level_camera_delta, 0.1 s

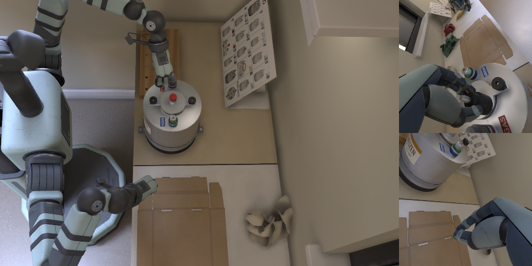R -60 1217 330, 0 100 0, 74 0 68, 0, tips 13 37 104, 14 46 105, 5 37 57, -8 35 50. L -28 1172 703, -1 100 1, -36 -2 93, 18, tips 13 -23 104, 20 -52 105, 5 -54 105, -8 -36 47. Base. Camera 2264, 8 91 40, 100 -9 0

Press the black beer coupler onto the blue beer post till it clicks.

R500500500500500500501t500502499i500497499m500500500r500500500 L521501451500499500485t501485496i499507498m500508497r500501501 B500500500
